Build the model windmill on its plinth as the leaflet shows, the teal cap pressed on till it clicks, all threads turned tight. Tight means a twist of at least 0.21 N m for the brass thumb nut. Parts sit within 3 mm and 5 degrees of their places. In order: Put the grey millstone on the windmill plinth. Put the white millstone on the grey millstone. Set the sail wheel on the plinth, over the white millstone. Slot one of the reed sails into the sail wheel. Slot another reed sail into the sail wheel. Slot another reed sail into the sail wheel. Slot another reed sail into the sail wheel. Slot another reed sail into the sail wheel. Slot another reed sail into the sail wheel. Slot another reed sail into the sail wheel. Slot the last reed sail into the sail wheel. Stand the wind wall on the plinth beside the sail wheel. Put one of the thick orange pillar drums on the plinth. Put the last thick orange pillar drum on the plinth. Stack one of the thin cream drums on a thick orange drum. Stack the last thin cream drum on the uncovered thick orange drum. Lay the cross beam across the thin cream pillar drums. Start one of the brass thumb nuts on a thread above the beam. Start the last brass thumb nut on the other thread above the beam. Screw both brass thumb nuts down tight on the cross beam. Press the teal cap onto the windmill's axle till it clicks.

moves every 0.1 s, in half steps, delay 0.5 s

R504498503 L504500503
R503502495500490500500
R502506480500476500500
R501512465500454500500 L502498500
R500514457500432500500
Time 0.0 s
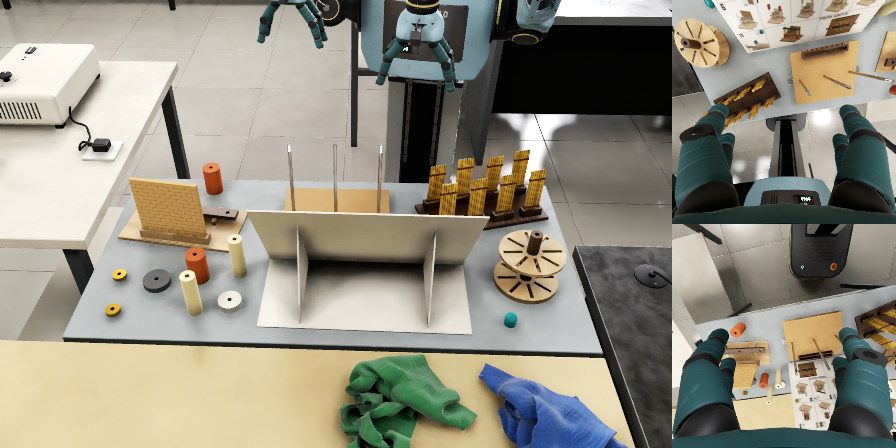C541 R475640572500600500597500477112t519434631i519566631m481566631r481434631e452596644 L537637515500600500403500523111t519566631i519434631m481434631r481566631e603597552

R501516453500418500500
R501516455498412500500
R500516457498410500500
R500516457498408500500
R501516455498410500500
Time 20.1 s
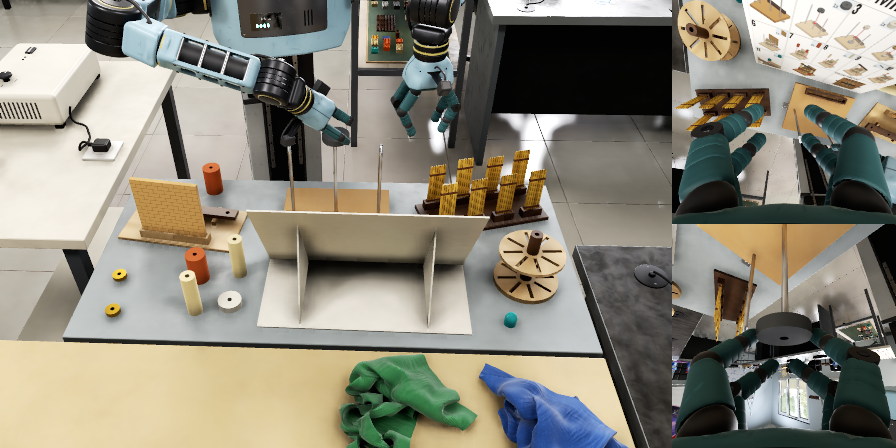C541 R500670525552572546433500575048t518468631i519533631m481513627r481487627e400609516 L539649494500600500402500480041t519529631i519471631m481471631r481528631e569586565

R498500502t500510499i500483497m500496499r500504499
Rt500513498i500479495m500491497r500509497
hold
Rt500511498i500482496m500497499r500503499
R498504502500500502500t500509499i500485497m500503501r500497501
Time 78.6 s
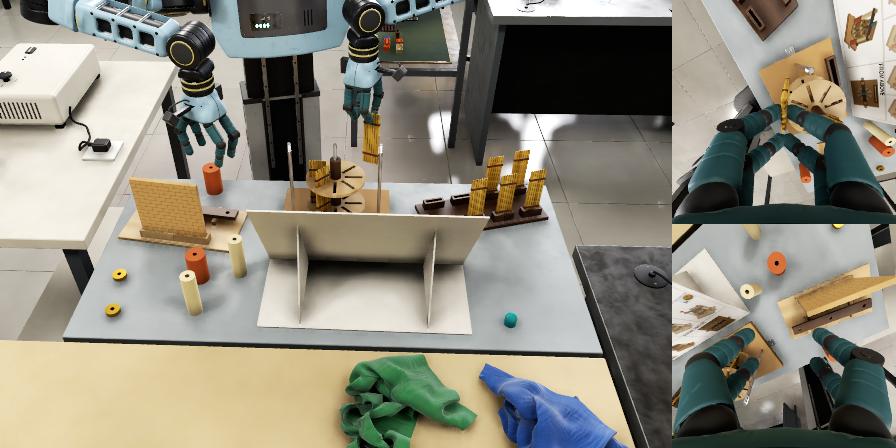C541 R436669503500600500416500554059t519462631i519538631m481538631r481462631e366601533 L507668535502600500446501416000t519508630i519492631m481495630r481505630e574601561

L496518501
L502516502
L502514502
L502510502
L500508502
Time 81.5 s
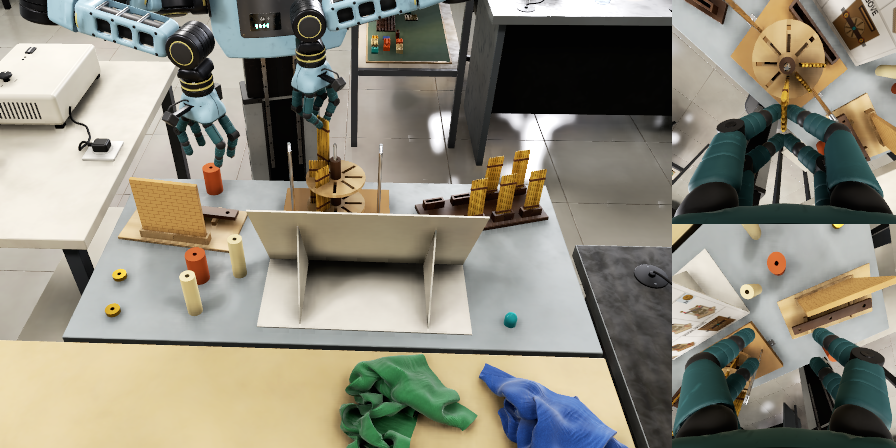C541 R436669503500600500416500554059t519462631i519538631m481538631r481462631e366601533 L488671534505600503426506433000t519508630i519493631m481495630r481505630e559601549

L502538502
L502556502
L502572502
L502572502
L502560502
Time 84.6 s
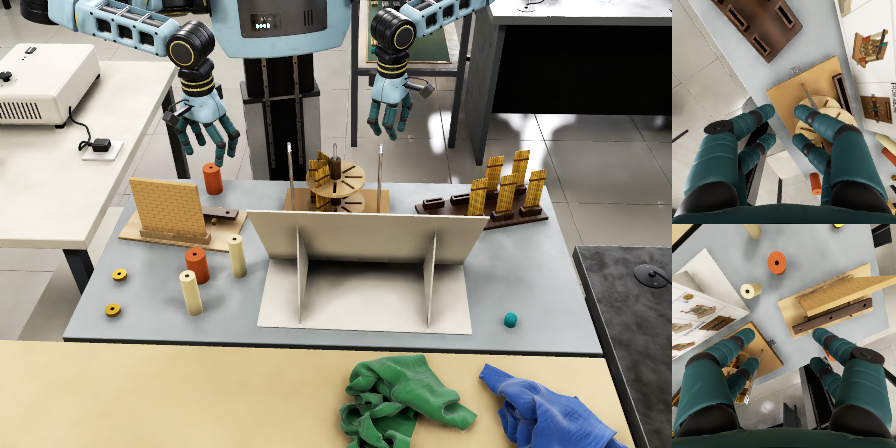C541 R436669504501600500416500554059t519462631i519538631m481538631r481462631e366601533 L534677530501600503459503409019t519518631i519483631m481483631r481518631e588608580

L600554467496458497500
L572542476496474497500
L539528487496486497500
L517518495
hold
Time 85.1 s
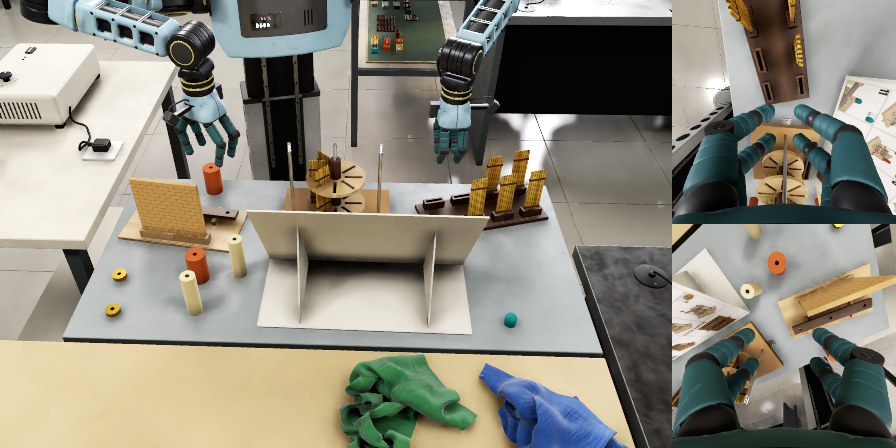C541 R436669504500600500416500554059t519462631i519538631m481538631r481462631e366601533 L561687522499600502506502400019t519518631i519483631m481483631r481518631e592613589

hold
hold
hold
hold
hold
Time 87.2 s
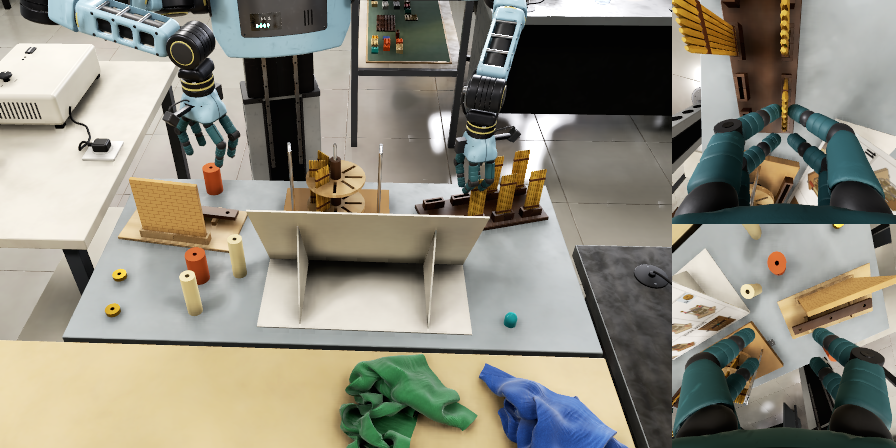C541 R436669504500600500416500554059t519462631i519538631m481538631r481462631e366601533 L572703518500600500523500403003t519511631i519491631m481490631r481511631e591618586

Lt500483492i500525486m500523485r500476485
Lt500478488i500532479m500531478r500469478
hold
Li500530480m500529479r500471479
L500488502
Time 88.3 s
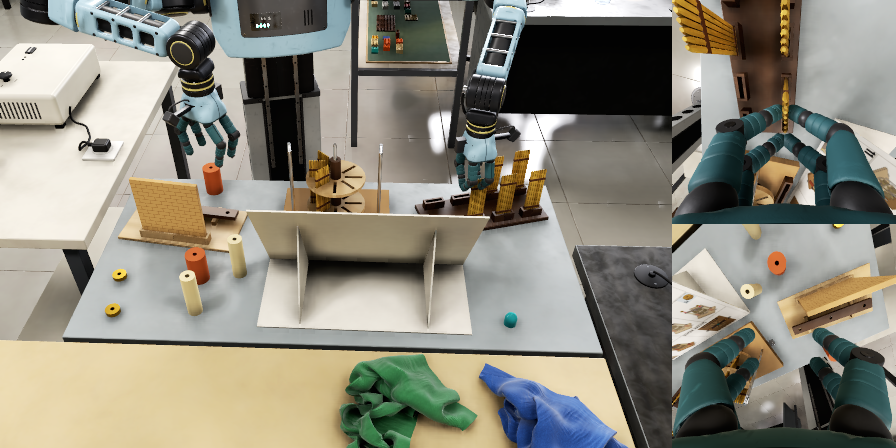C541 R436669503500600500416500554059t519462631i519538631m481538631r481462631e366601533 L572701518500600500523500403000t519509630i519493630m481495630r481505630e592618587

L384416467500438500500
L372430468500432500500
L365442473500428502500
L362452478500428502500e445462420
L356460483500428502500e436462420
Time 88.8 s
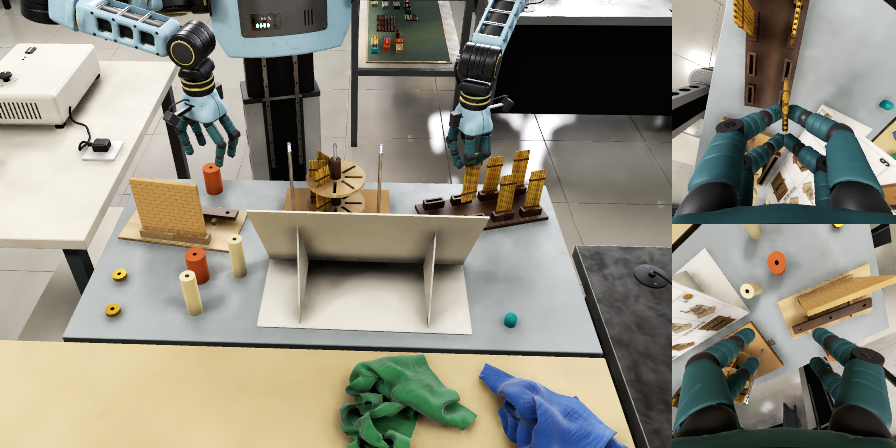C541 R436669504500600500416500554059t519462631i519538631m481538631r481462631e366601533 L565683515500600500541499409000t519509630i519494630m481495630r481505630e591612586

L355468489500428502500e430464423
L352474495500432502500e423470425
L355478502500438502500e420474431
L362484509500446502500e420476439
L381488513500456502500
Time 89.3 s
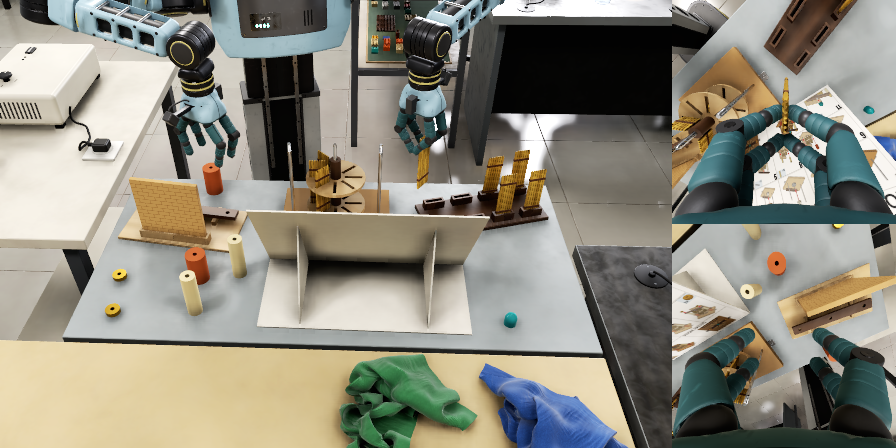C541 R436669503500600500416500554059t519462631i519538631m481538631r481462631e366601533 L537669508501600500581499441000t519509630i519493630m481495630r481505630e583605571

L409494514500470502500
L443500511500482502500
L472510507
L491516504
L500518502
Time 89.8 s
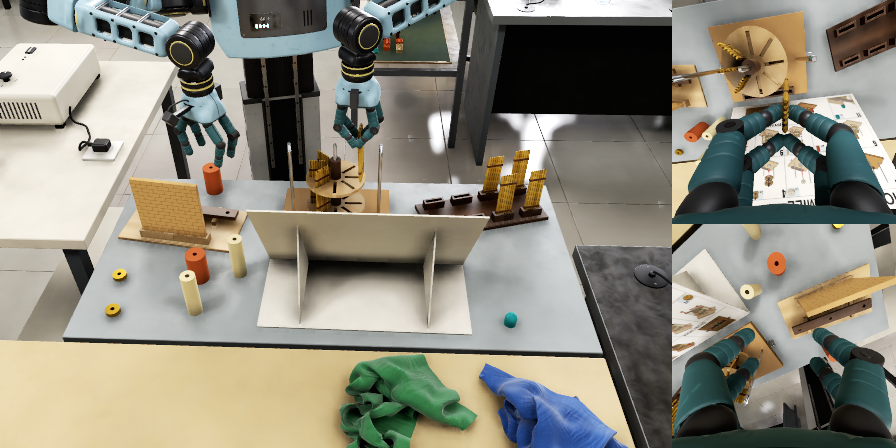C541 R436669503500600500416500554059t519462631i519538631m481538631r481462631e366601533 L507664507501600500599499484000t519509630i519493630m481495630r481505630e567597556

L502514502
L502512502
L502510502
L502508502
L502506502
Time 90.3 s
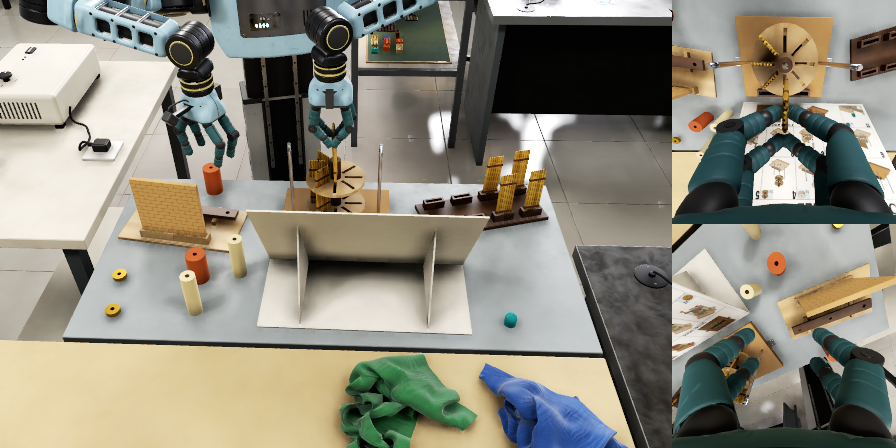C541 R436669503500600500416500554059t519462631i519538631m481538631r481462631e366601533 L497666509501600500600499495000t519509630i519493630m481495630r481505630e559596551

hold
hold
hold
hold
hold
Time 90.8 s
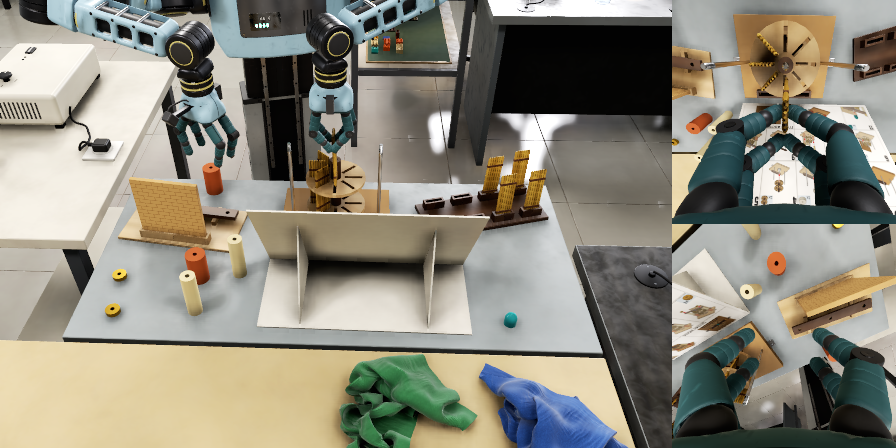C541 R436669503500600500416500554059t519462631i519538631m481538631r481462631e366601533 L497668509500600500600500495000t519509630i519493630m481495630r481505630e559597550

L502500502
hold
L504500503
hold
hold
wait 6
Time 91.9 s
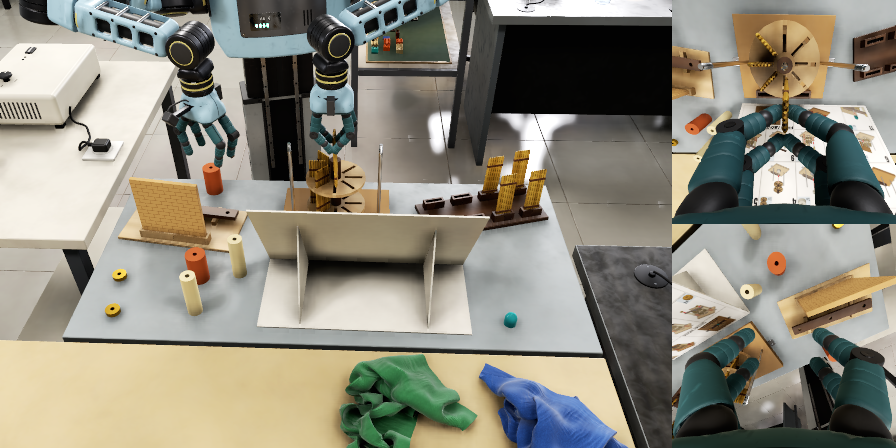C541 R436669503500600500416500554059t519462631i519538631m481538631r481462631e366601533 L497669509500600500600500495000t519509630i519493630m481495630r481505630e559598550

L499506504499500504500
L499512504500500508500
L501516504
L502516502
L502518502
L500522502
L500530502t500480490i500531479
L502540502
L502556502
L502570502
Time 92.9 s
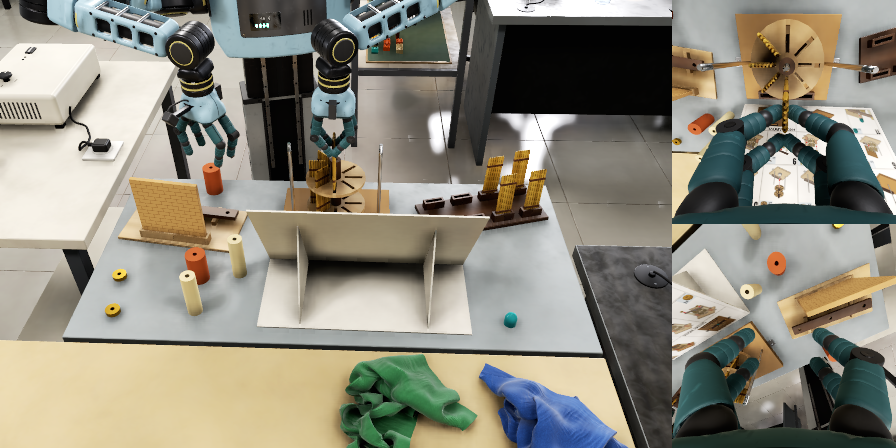C541 R436669503500600500416500554059t519462631i519538631m481538631r481462631e366601533 L497671509497600501600503495000t519509630i519493630m481495630r481505630e561599551

L501572504
L502562502
L502544502
L501532504
hold
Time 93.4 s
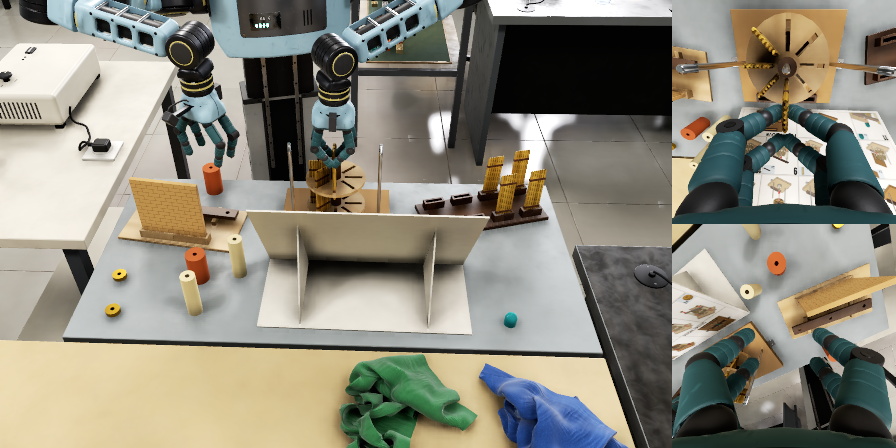C541 R436669503500600500416500554059t519462631i519538631m481538631r481462631e366601533 L497680509497600501600503495000t519509630i519494630m481495630r481505630e560604549

hold
L502502502
hold
hold
hold
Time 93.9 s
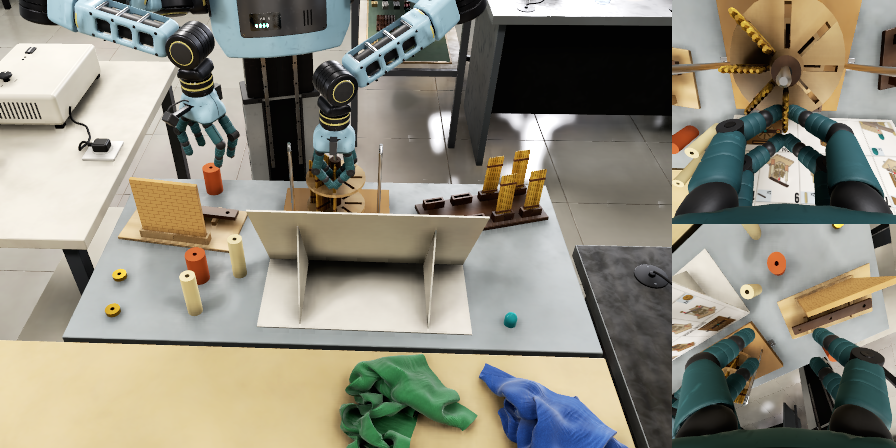C541 R436669503500600500416500554059t519462631i519538631m481538631r481462631e366601533 L497691509497600501600503495000t519509630i519494630m481495630r481505630e559609547

L500498502t500490495i500517491m500516491r500484491
L500496502t499500500i500500501m500501500r500501500
L500494502t500502500i500498500m500498500r500502500
L502488502t500504500i500496500m500496500r500504500
L502472502t500507500i500492499m500490500r500508500
L505454505t500508500i500491499r500508500
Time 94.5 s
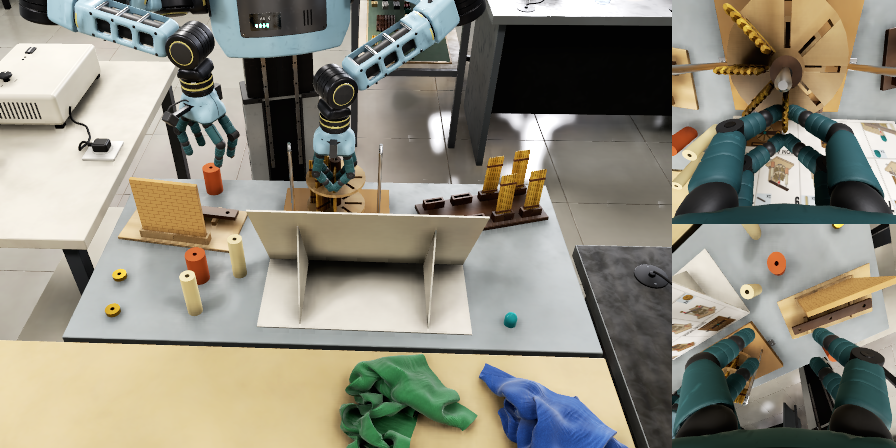C541 R436669503500600500416500554059t519462631i519538631m481538631r481462631e366601533 L497693509497600501600503495000t519509630i519493630m481495630r481505630e559609547

L518434510t500503501i500494501m500492501r500507501
L542422516i500497501
L576424527
L607436538500504500500e581470575
L627456546500516500500r500501500
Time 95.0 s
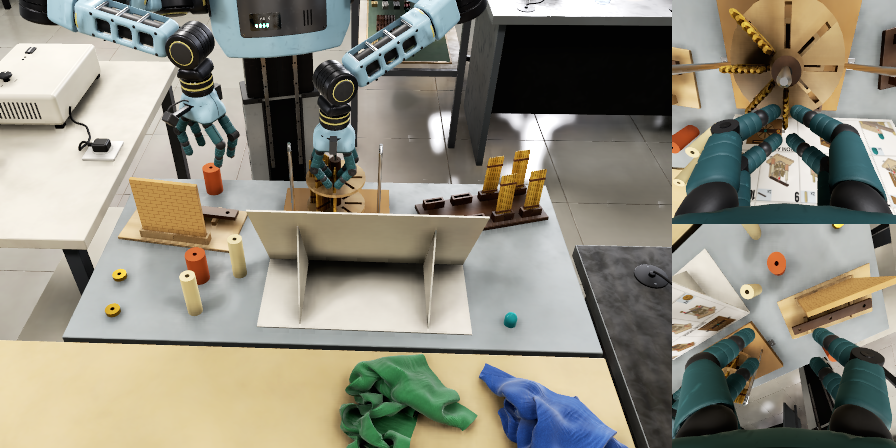C541 R436669503500600500416500554059t519462631i519538631m481538631r481462631e366601533 L497690509497600501600503495012t518516630i519487630m481489630r481512630e559608547

L639476550500532498500
L643494551503550496500
L643506551503564496500
L641518551501574496500
L641526551501580496500
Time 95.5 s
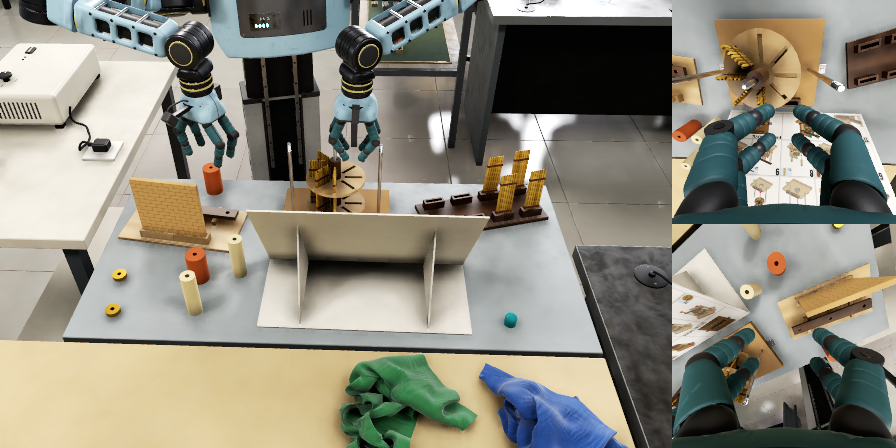C541 R436669503501600500416500554059t519462631i519538631m481538631r481462631e366601533 L513674514496600499600504492018t518517631i519483631m481483631r481517631e574601561

L638536552499584496500
L636544552499586496500
L635552549499584496500
L633558549499578496500
L626562546499568496500
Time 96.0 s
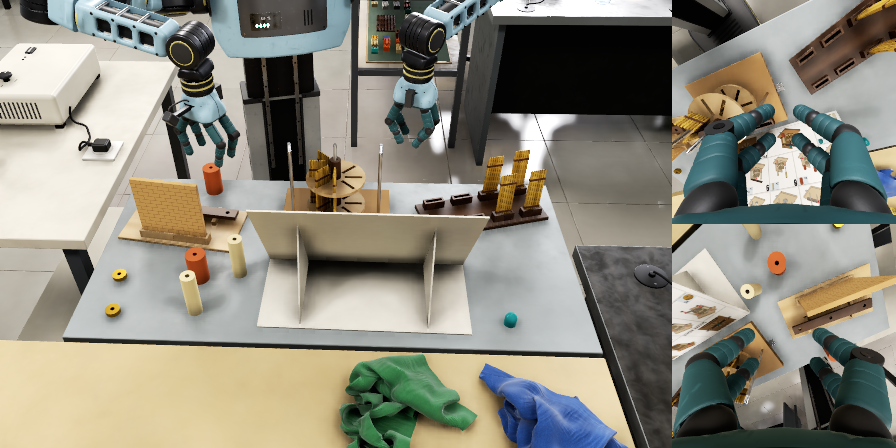C541 R436669503501600500416500554059t519462631i519538631m481538631r481462631e366601533 L541675524497600500589503454018t518517631i519483631m481483631r481517631e588606580

L614562541501558496500
L589552534501542496500
L564540525501528496500
L536526515
L515516507498506498500
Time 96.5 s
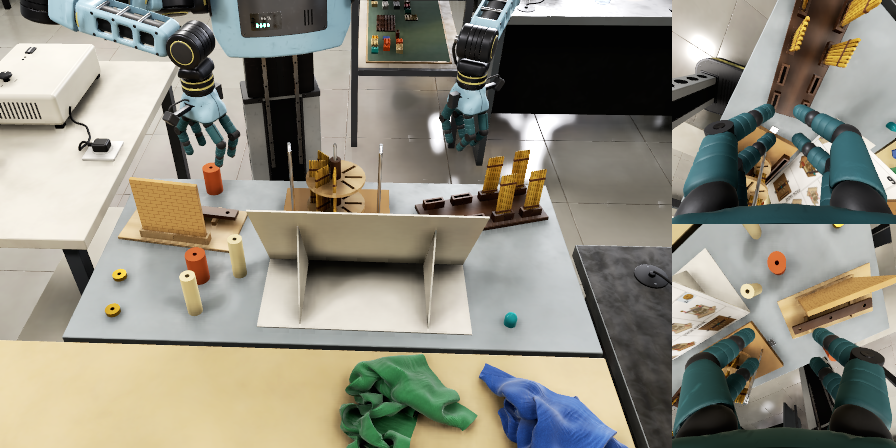C541 R436669504500600500416500554059t519462631i519538631m481538631r481462631e366601533 L570685534498600500546501411018t518517631i519483631m481483631r481517631e594616604

L504508503
hold
hold
hold
hold
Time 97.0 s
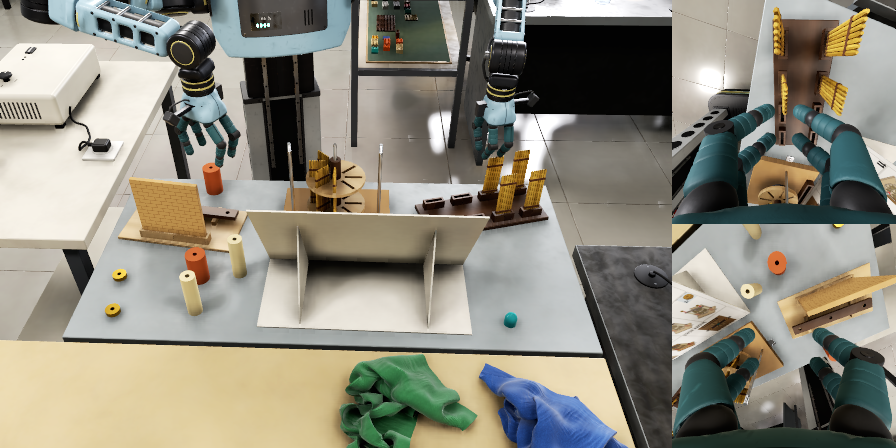C541 R436669504500600500416500554059t519462631i519538631m481538631r481462631e366601533 L586695539500600500522500402018t518517631i519483631m481483631r481517631e594620613

hold
hold
L496498501
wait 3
L498514502t500495500i500505500m500505500r500495500
L498530500
L498540500t500495500i500505500m500506500r500495500
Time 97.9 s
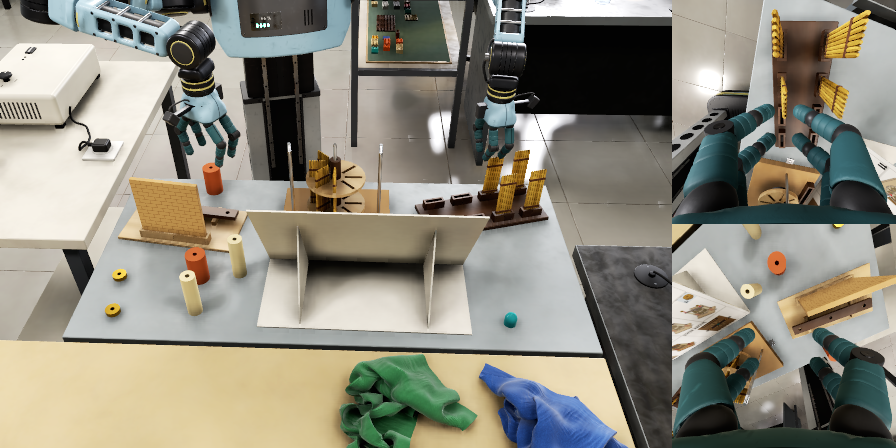C541 R436669504500600500416500554059t519462631i519538631m481538631r481462631e366601533 L586695539500600500522500402018t518517631i519483631m481483631r481517631e594620613

L498538500t500495500i500505500m500506500r500495500
L498524502t500495500i500505500m500505500r500495500
Lt500495500i500505500m500506500r500495500
L497502504t500499500i500501500m500505500r500495500
Lt500498499i500503499m500502499r500498499
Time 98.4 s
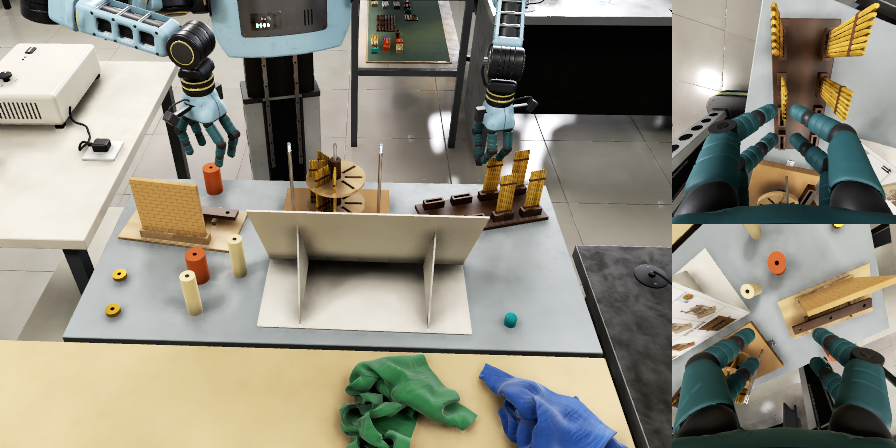C541 R436669504500600500416500554059t519462631i519538631m481538631r481462631e366601533 L585699539500600500522500402009t518512631i519487631m481487631r481513631e594620611

Lt500490495i500516492m500513493r500487493
Lt500482490i500527484m500524484r500476485
Lt500477486i500534477m500531477r500469478
Lt500478487i500533478m500529479r500470479
Lt500479488
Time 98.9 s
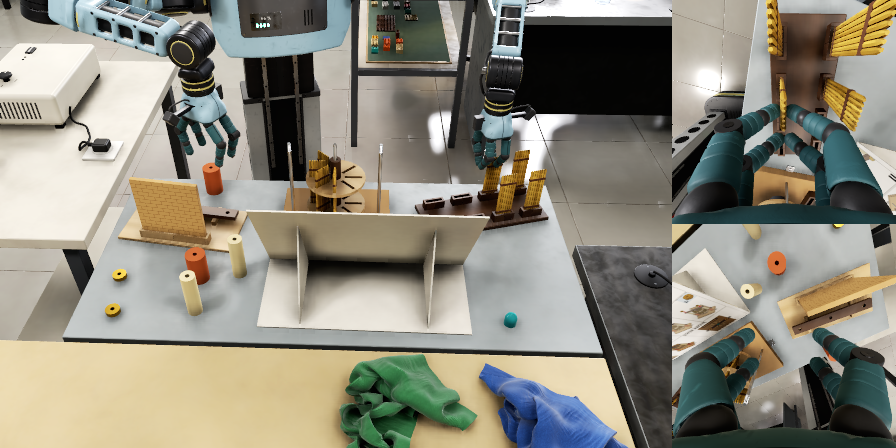C541 R436669504500600500416500554059t519462631i519538631m481538631r481462631e366601533 L585702539500600500522500402003t518509632i519489632m481494632r481508632e594621610

Lr500471480
L500486502
L500464502
L487438502
L467416502
L433408501500502500500
L398410500502506500500
L372420499502522500500
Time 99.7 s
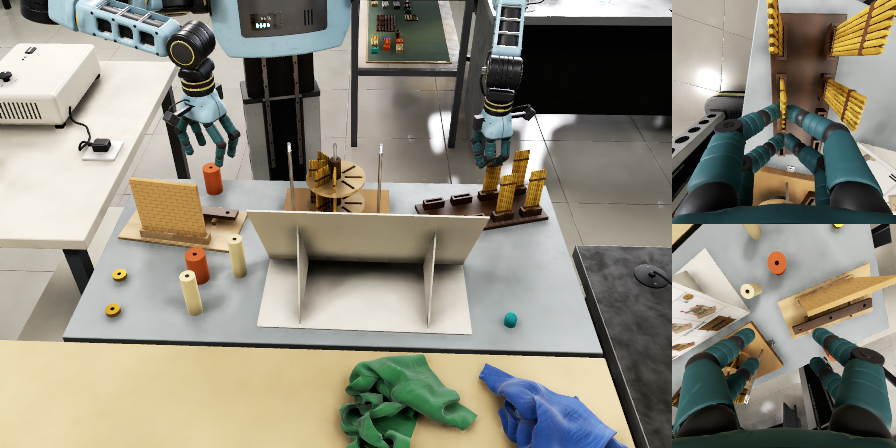C541 R436669504500600500416500554059t519462631i519538631m481538631r481462631e366601533 L585702539500600500522500402000t518507630i519491631m481496630r481505630e594621610

L359430500502550500500
L359442500502574500500
L365454502502590500500e495464422
L373462503502598502500e488458416
L379468502502602502500
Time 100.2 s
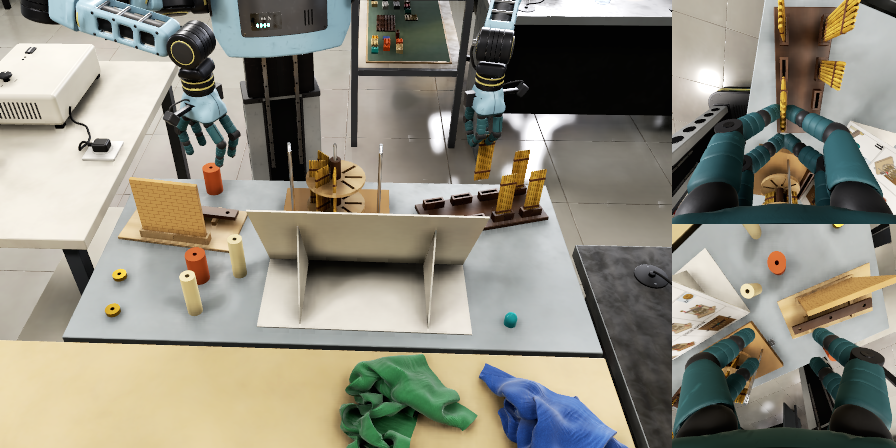C541 R436669504500600500416500554059t519462631i519538631m481538631r481462631e366601533 L576686539500600499521499402000t518507630i519491631m481496630r481505630e594620613

L385472504502602502500
L387474502500602502500
L385474502500600502500
L381476503500602502500
L375476504502600502500
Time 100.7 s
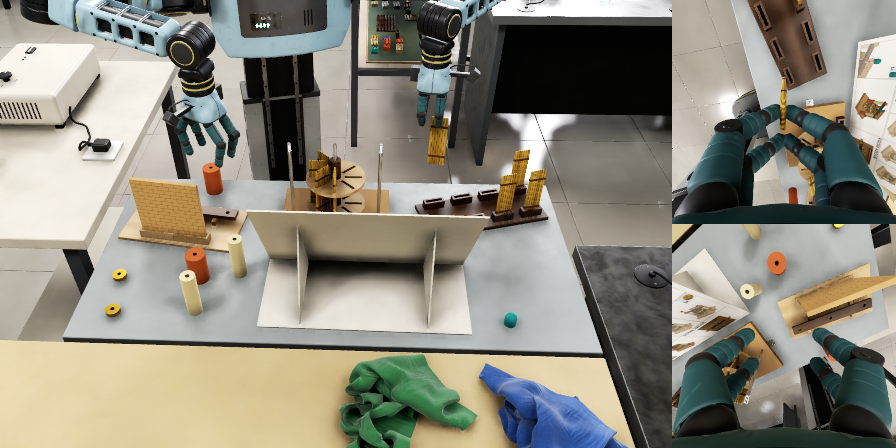C541 R436669503500600500416500554059t519462631i519538631m481538631r481462631e366601533 L547674538501600500470500405000t518507630i519491631m481496630r481505630e594613599

L369476502502596502500e425464393
L379478502502580502500
L402484503500558502500
L434494503500536502500
L467506504
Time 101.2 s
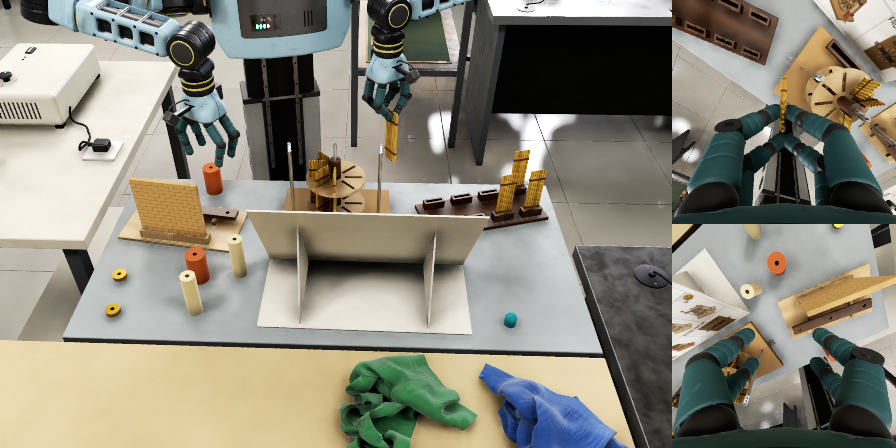C541 R436669504500600500416500554059t519462631i519538631m481538631r481462631e366602533 L520667538501600500409501458000t518507630i519491631m481496630r481505630e584604574

L487514504
L497516504
L500514502
L500512502500500502500
L500510502
